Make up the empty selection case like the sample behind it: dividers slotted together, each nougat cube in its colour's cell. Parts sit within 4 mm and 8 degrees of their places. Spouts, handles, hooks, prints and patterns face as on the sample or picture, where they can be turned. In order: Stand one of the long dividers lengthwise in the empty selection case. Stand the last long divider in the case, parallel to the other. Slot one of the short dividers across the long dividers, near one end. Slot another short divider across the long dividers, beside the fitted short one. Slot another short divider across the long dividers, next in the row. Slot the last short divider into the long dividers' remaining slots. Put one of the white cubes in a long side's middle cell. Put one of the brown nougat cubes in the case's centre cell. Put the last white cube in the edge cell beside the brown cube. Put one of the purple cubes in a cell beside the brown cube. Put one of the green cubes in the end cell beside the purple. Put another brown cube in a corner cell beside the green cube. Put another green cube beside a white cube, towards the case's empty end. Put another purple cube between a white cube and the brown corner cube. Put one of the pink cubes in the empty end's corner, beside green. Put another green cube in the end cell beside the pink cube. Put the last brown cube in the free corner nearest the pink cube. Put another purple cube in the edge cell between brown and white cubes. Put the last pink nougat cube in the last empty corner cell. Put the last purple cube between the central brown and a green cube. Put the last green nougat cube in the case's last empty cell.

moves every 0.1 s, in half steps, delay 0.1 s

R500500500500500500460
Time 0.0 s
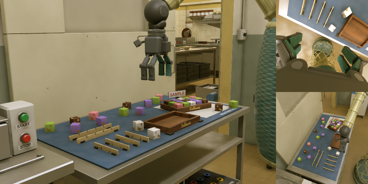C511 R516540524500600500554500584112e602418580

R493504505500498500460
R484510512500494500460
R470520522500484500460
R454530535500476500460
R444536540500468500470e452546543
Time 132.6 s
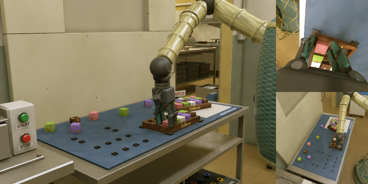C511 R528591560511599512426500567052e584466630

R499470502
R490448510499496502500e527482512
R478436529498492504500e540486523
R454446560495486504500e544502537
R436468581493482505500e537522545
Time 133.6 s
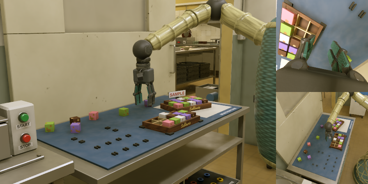C511 R504575590503600503412501547052e598472645

R445498568495488504500e500530516
R464498546498492504500e498518508
R479498527e498510504
R490500510e497506501
hold
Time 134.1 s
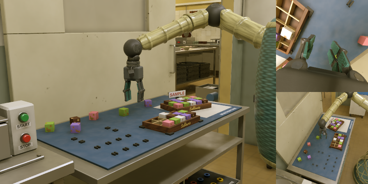C511 R493575604500600500408501540052e598479649

hold
hold
R500500500 B500500501
B500500509
B500500523
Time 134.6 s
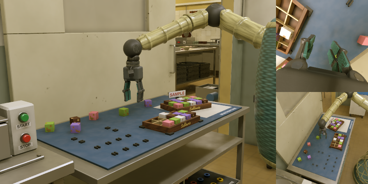C511 R493575604500600500408500539052e598480649

R496500495 B500500538
B500500551
R498500495 B500500561
B500500567
B500500569
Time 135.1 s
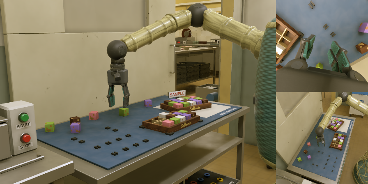C511 R475575574500600500402500522052e574480640

R499500497 B500500567
B500500561
B500500551
R501498503 B500500537
R502498505 B500500522
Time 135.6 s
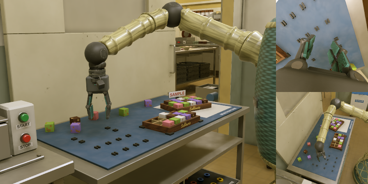C511 R460575533500600500400500500052e540480618

hold
R503498504
hold
hold
hold
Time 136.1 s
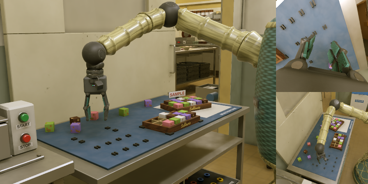C511 R460575529500600500400500497052e536479614

R489500508
R473500520
R449500536500498500500
R426498549500496500500e487528500
R410498563500494500500e481536497
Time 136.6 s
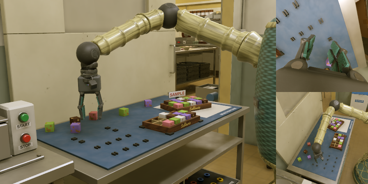C511 R451575535500600500400500496052e535481614

R400502571500492500500e477536488
R396500571502492501500e475538482
R396500571501492503500
R396502571501492503500
R399506571501492503500
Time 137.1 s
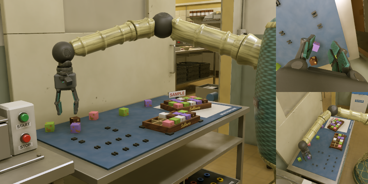C511 R424575554501600499401501489052e528492610

R405518563502492501500e460558451
R418532556
R443542538503498504500
R469538520503498504500
R489526508
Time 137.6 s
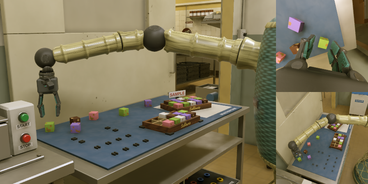C511 R403582569501600500401501484052e518506598

R496516500
hold
hold
hold
hold
hold
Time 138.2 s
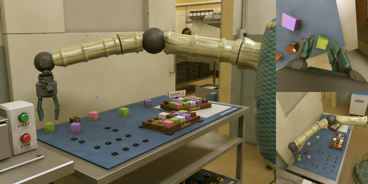C511 R402585569500600500401500484052e517509596

R498508499500498500500
R498518499
R499528502
R501530503
R500522500
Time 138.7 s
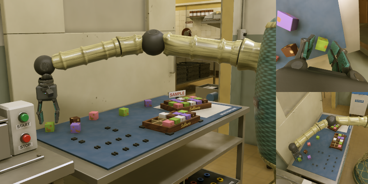C511 R401590569500600500401500483052e517510596

R499512497
R501504498
hold
hold
R500500500500498500484
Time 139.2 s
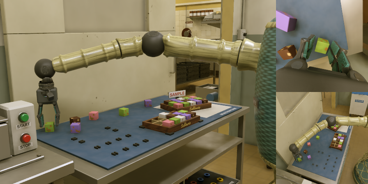C511 R401593569500600500401500483052e517512596

hold
R499500497
hold
R501500498500500500497
hold
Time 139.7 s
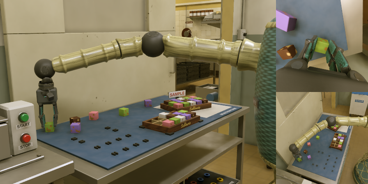C511 R401593569500600500402500482036e516512595

R501500498
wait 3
R501486498500504500500
R505468498500510500500e504488509
R522444501500520500500
R545430501500532500500
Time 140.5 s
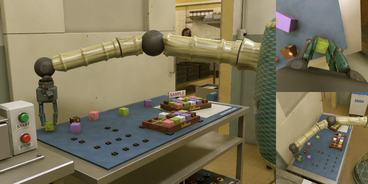C511 R402590569500600500401500486036e517511596

R579436501500548500500
R609454499498562499500e571422592
R624474501498572499500e576428591
R626490502498576499500e576436579
R624498498499580497500e574446569
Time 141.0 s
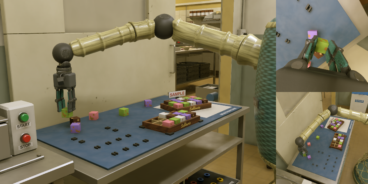C511 R424576569499600500406499534036e532491616

R623498500499582497500e571448558
R622498502499584497500e571446549
R623500500498586499500e571450545
R623500500499586497500e571452540
R624500501499586497500e572450534
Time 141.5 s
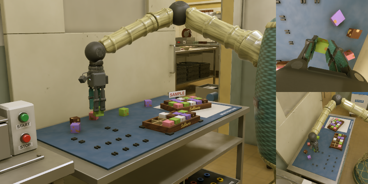C511 R458576569499600500457499590036e552476632

R627500500499586497500e574452531
R631500497499584497500e577454530
R631500497499578497500e576458527
R631500497499572497500e577462525
R623502500499560497500e572468523
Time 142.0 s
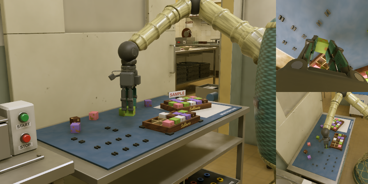C511 R492576570499600500533500594036e573463641

R611506500499548497500e564478521
R587510499499532497500e548488517
R562512499499516497500e531496514
R536512501501508498500e516500508
R518510500e503502504
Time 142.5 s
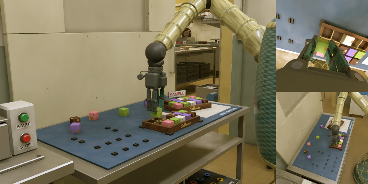C511 R519578570499600500566501575036e588458646

R507506499e499502502
Re498500499
hold
hold
R499500497
